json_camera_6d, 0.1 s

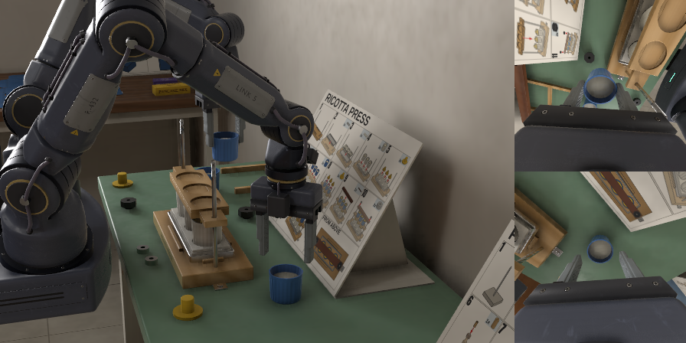R 49 134 1332, 1 95 32, 91 13 -38, 71. L -68 -69 1651, 0 95 33, -90 14 -41, 57. Base. Camera 645, 0 -95 -32
{"right": {"position": [0.049, 0.134, 1.332], "rotation": [0.404, -0.300, 0.864, 0.915, 0.125, -0.384], "gripper": 0.071}, "left": {"position": [-0.068, -0.069, 1.651], "rotation": [0.439, 0.292, -0.850, -0.899, 0.144, -0.414], "gripper": 0.057}, "base": [0.000, 0.000, 0.000]}

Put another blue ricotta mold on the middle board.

{"right": {"position": [0.049, 0.134, 1.332], "rotation": [0.404, -0.300, 0.864, 0.915, 0.126, -0.384], "gripper": 0.071}, "left": {"position": [-0.061, -0.063, 1.600], "rotation": [0.439, 0.289, -0.851, -0.899, 0.145, -0.414], "gripper": 0.051}, "base": [0.000, 0.000, 0.000]}
